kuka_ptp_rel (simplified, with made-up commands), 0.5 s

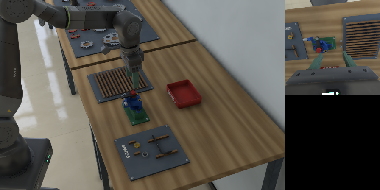R joints -37 28 79 -1 73 12, 495 238 118, 1 -1 -100, -41 91 -1, 67. Torso joints 369. Base. Camera 662 -853 941, -9 77 -63, 100 8 -5

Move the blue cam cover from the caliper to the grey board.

PTP_REL {A1 4.99, A2 1.67, A3 3.83, A4 0.77, A5 -5.52, A6 -5.24}
